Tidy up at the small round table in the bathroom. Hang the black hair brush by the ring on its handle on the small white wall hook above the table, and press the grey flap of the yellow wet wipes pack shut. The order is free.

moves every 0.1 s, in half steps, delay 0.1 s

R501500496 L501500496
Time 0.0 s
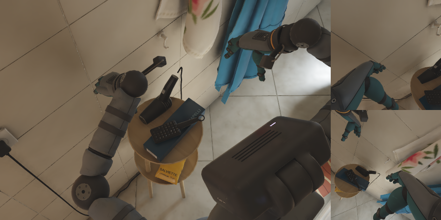C561 R549682384500600500430500572096t515488623i521606624m504606625r487607622l472604602e621671358 L461702372500600500570500429096t515512623i521394624m504394625r487393622l472396602e453675294

hold
R499498497i501500500r500489501l500498501
Ri502500500m501500500r500458494l502476507 L499498497
Rm502500500r502436467l506446496
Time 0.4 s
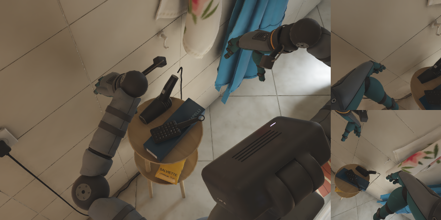C561 R549682384500600500430500571096t515488623i522605624m504606625r487600622l472602603e621671358 L461702371500600500570500429096t515512623i521394624m504394625r487393622l472396602e453675294

Rm502500500r503449447l507439468
Ri501500500r502476456l504462454
Rl502488463
Rl500500483
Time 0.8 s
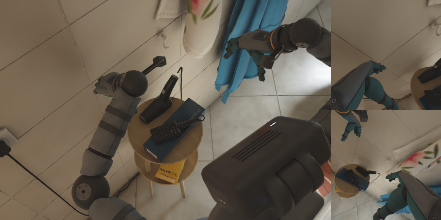C561 R549682384500600500430500572096t515488623i523605624m506606625r490540572l478538570e621671358 L461702371500600500570500429096t515512623i521394624m504394625r487393622l472396602e453675294

Ri500499501r500501495l501500494
R495512497500502500500t500503501i500497501m500499500
R485534497498504499500t500507502i500494502m500496501r500500496l501500498
R473554501498508499500t500505501i500497500m500495500r500500499l500501500
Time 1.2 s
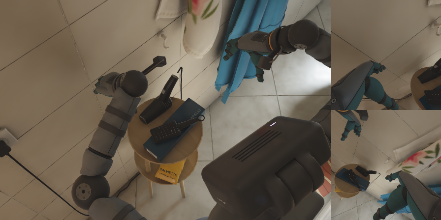C561 R548684384500600499431501572096t515489623i523602626m506606625r490540567l479539560e621671358 L461702372500600500570500429096t515512623i521394624m504394625r487393622l472396602e453675294

R463572501496512499500i500499500l500500501
R458582501496512499500t500504500i500500499m500497499l500500501
R456588501496512499500t500504500i500501499m500496500
R456588501496514499500t500505500i500497498m500495500
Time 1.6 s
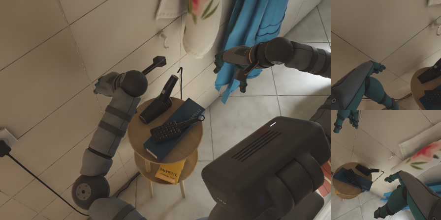C561 R540700385501600496437504578088t515495624i523596627m506600625r490540566l479539560e620672360 L461702372500600500570500429096t515512623i521394624m504394625r487393622l472396602e453675294

R456588501496514499500t500504500i501497498m500494500
R456588501497512498500t500504500i501509498m500495500
R457588502497512498500t500505500m500495500
R457588502497514498500m500495500
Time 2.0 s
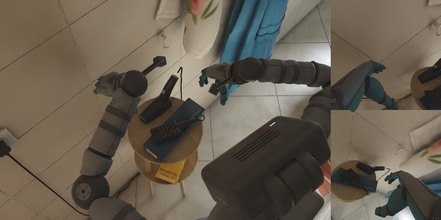C561 R530720385502600492445508583081t515501625i524600626m506594625r490540566l479539560e611683368 L461702372500600500570500429096t515512623i521394624m504394625r487393622l472396602e453675294

R456588501497514498500t500505500m500495500
R456588501498514499500t500509500m500491500
R457588502497514498500t500505500i500499500m500498500l500500499
R459584503497512498500t500514500i499493502m500494500r500500497l500500498
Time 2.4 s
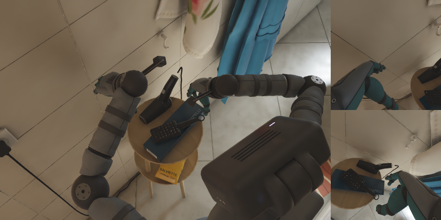C561 R521740386503599488454512588071t515508625i524602626m506586625r490540566l479539560e599698372 L461702372500600500570500429096t515512623i521394624m504394625r487393622l472396602e453675294

R462576503498510499500t500502500i500497500r501500500l501500500e455546498
R470562501498510499500t500503500i500495499m500495500r500500501l500500501
R478542500498508499500t500502500i500497498m500495500
R487524498t500502500i500497498m500495500
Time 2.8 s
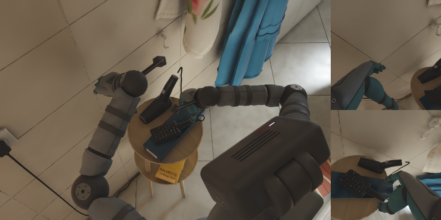C561 R513756387503599485462515591059t515514625i523594627m506581625r490540566l479539560e590709372 L461702372500600500570500429096t515512623i521394624m504394625r487393622l472396602e453675294

Rt500502500i500494499m500496500
R499500497t500502500i500489500l501500500
Ri500489500
Ri500489500
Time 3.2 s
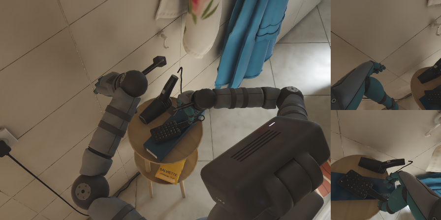C561 R512758387503599485463515592049t515517625i523584626m506577625r490540567l479539560e588711372 L461702372500600500570500429096t515512623i521394624m504394625r487393622l472396602e453675294

Rt500508499i500499500m500495499r500500498l500500499
Rt501516497i500497499m500492498r500500497l500500497
R501496496t500501500i500498500m500499500r500500499l500500499
Rt499493501m501504501r500500501l500500501
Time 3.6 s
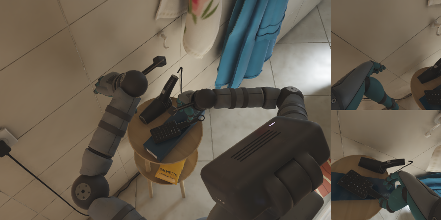C561 R512758387503599485463515591033t516527623i523578625m506571624r490540564l479539558e588711372 L461702372500600500570500429096t515512623i521394624m504394625r487393622l472396602e453675294

hold
hold
hold
R501518496t500505500i500496500m500496500
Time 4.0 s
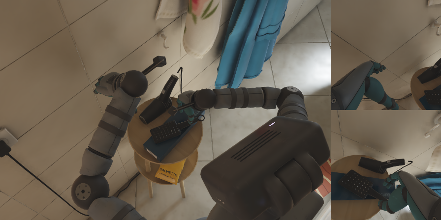C561 R512758387503599485463515592044t515518625i523576626m507576625r490540566l478539560e588711372 L461702372500600500570500429096t515512623i521394624m504394625r487393622l472396602e453675294

R502538494t500506500i500494500m500495500
R500548493t500506500m500495500
R500548493t500501500i500498500
R500542493t501508498i500496499m500496499r500500499l501500499
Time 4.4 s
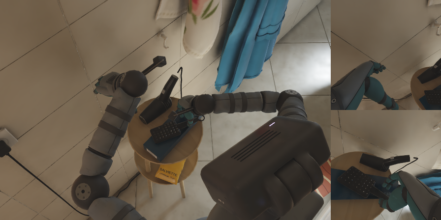C561 R512766386503599485462515591033t515523625i523571626m507571625r490540566l478539560e588713370 L461702372500600500570500429096t515512623i521394624m504394625r487393622l472396602e453675294

R501530496t500502500i500498500m500498500r500500501l501500500
R501516496t500505499i500497499m500498499r500500499
Rt501510498i500495499m499495499r500500497l500500498
Rt500498500i501500500m500499500r500501500l500500501
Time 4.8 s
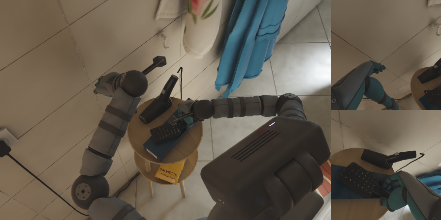C561 R512772386503599485463515592025t515528624i523568625m507568625r490540566l479539559e588716369 L461702372500600500570500429096t515512623i521394624m504394625r487393622l472396602e453675294

Rt500499501i500500501m500499501r500500501l500500501
Rt499495501i500498501m500497501
Ri500497501
Ri500495500m500495500
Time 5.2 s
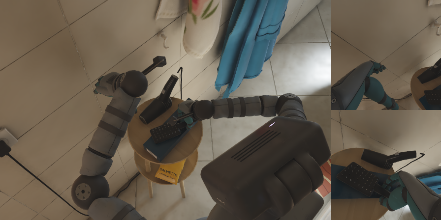C561 R512772385503599485463515592023t515528624i524565626m506565625r490540566l479539560e588716369 L461702371500600500570500429096t515512623i521394624m504394625r487393622l472396602e453675294

Rt500499500i500494500m500495500
Ri500494500m500495500
Ri500494500m500495500
Ri500499500m500495500
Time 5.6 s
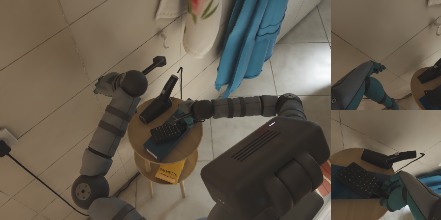C561 R512772386503599485463515592019t515526624i524559626m506559625r490540566l479539560e588716369 L461702372500600500570500429096t515512623i521394624m504394625r487393622l472396602e453675294

Rm500495500
Rt501507499i499495499m500498499
Rt502520495i498489497m499493496r500500498l500500498
Rt503530490i497484494m499488493r500500497l501500497
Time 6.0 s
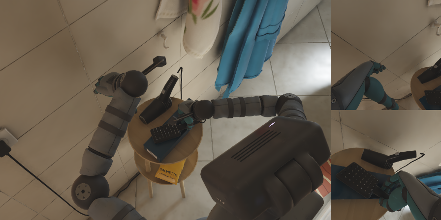C561 R512772385503599485463515591017t515525624i524557626m506557626r490540566l479539560e588716369 L461702372500600500570500429096t515512623i521394624m504394625r487393622l472396602e453675294

Rt503533488i497483493m499486492
Rt504533487i497482492m499484492r500500497l501501497
Rr500500497
Rl500500498
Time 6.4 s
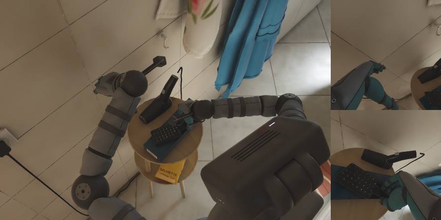C561 R512772386503599485463515592014t515527624i526556626m505556625r490540562l479540556e588716369 L461702372500600500570500429096t515512623i521394624m504394625r487393622l472396602e453675294

Ri494484493r500500497l500500498
hold
Rt504534487m501485492r500501497l500501498
hold
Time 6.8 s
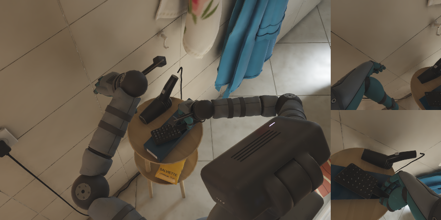C561 R512772385503599485463515591014t514527624i524556626m504556625r490540559l479540554e588716369 L461702371500600500570500429096t515512623i521394624m504394625r487393622l472396602e453675294

hold
R501480498500502500500i496483493r500501498l500501498
R501460498502502501500
R499436502507496505500
R495424507511492505500i497482492r499502499
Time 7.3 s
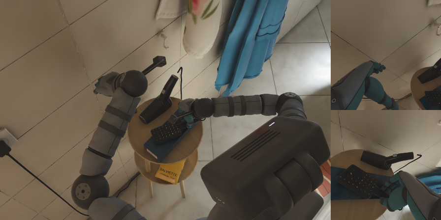C561 R512768386503599485463515592014t514527624i523556626m504556625r490541557l478541551e588715369 L461702372500600500570500429096t515512623i521394624m504394625r487393622l472396602e453675294

R492434512520486506500
R490450518528482509500
R490460518530480509500e515480506
R490464518530480509500
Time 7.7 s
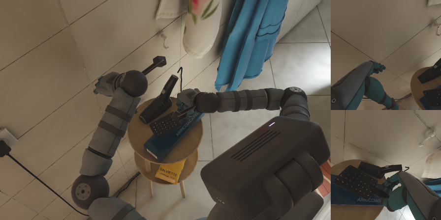C561 R510754389498600500454499589014t514527625i526555626m504556625r490543556l478542551e591710371 L461702372500600500570500429096t515512623i521394624m504394625r487393622l472396602e453675294

R490464518531480511500
R490466518531480511500
R492468519529480510500
R491466516529480510500
